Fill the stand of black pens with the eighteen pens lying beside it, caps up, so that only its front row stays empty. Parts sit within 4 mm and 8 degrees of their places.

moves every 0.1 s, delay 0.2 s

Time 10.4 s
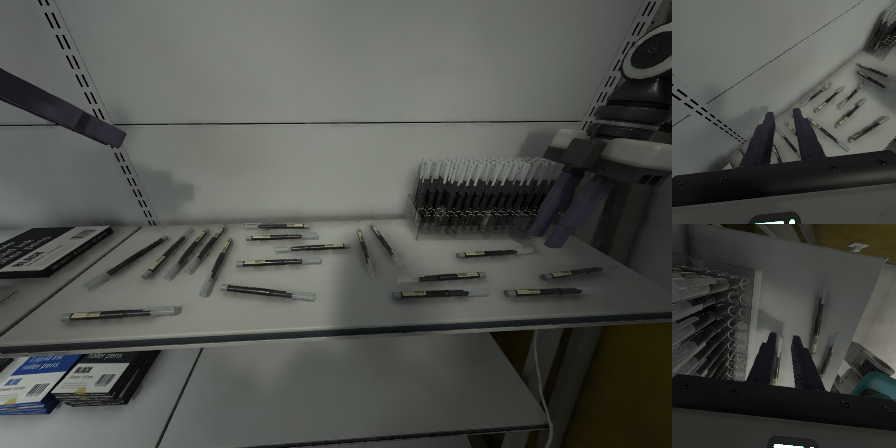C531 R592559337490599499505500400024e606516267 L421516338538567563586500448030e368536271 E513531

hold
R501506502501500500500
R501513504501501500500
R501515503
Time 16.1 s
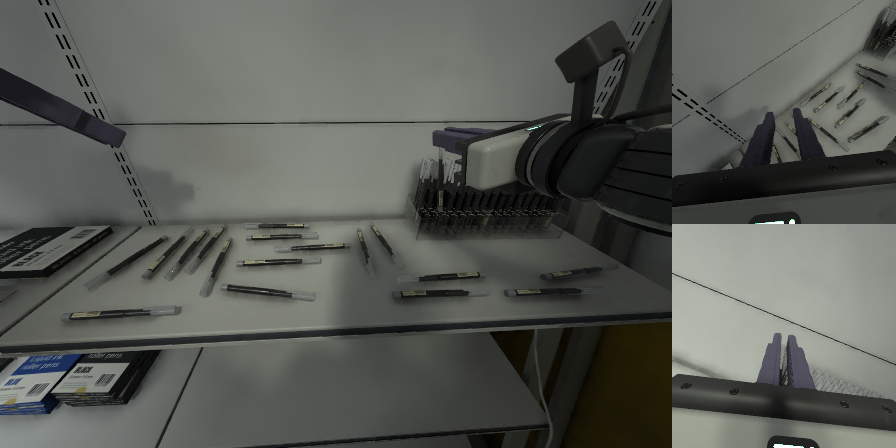C531 R545518356483507598597482518010e621523252 L421516338539567563586500448030e368536271 E513531

R515513502498500510500
R505514500e504506495
R500513500
R499510500
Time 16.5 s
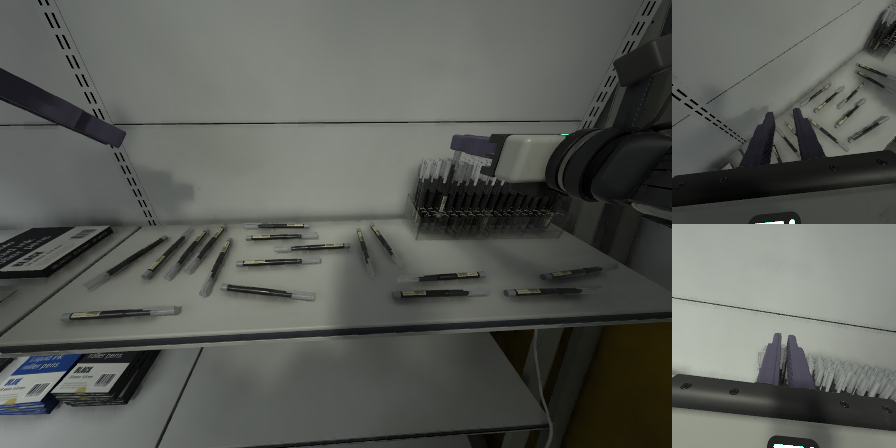C531 R554521358481508598598504519010e625530247 L421516338539567563586500448030e368536271 E513531

R500506500
hold
hold
R500501500500500500510
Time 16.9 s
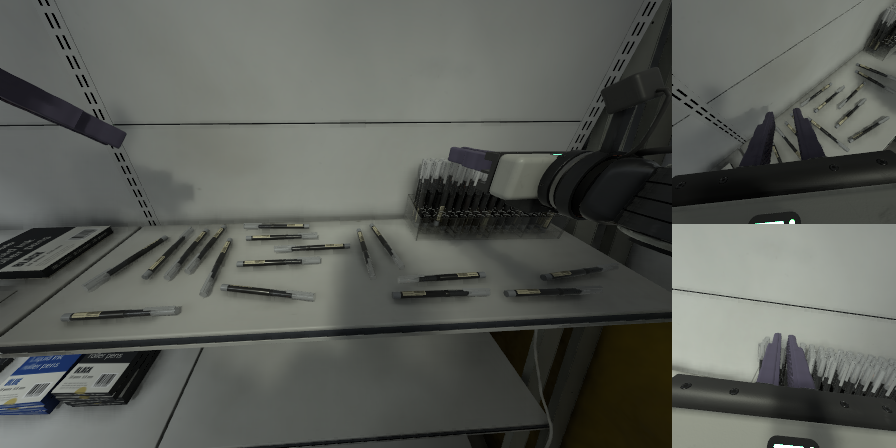C531 R554526358481508598598504519010e626531247 L421516338539567563586500448030e368536271 E513531

R500501500500500500507
hold
hold
hold
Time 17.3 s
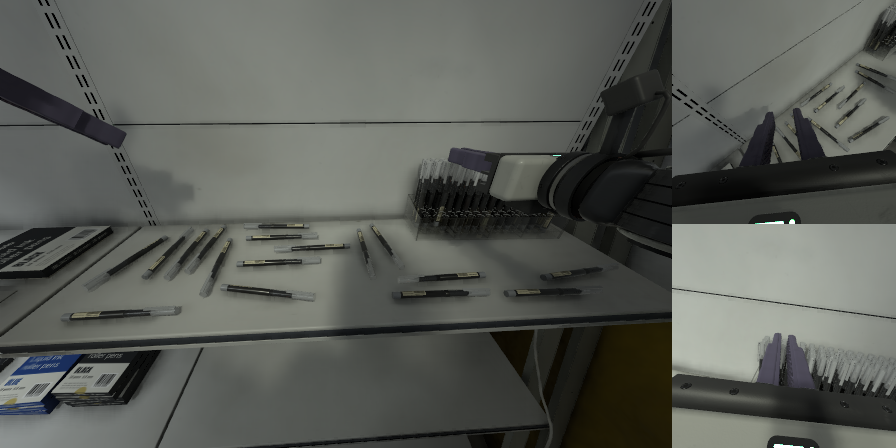C531 R554526358481508598598504519017e626532247 L421516338539567563586500448030e368536271 E513531

hold
hold
hold
hold
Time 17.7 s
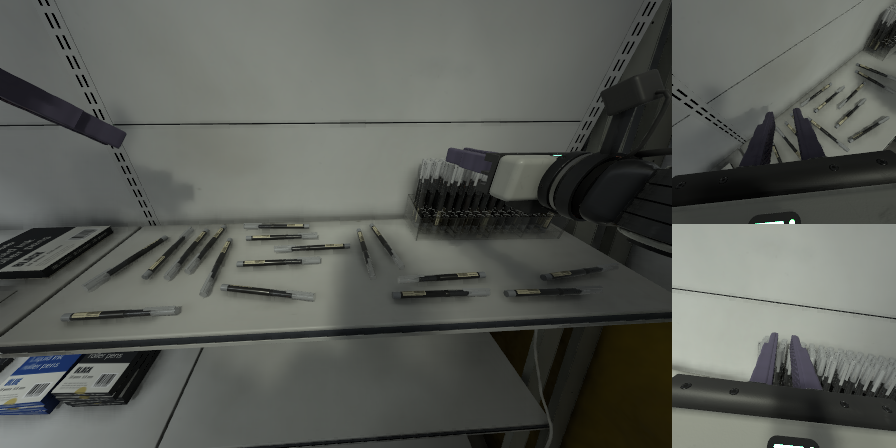C531 R554526358481508598598504519020e626532247 L421516338539567563586500448030e368536271 E513531

hold
hold
R502498490
R504497480498501502500
R507498477491507512500
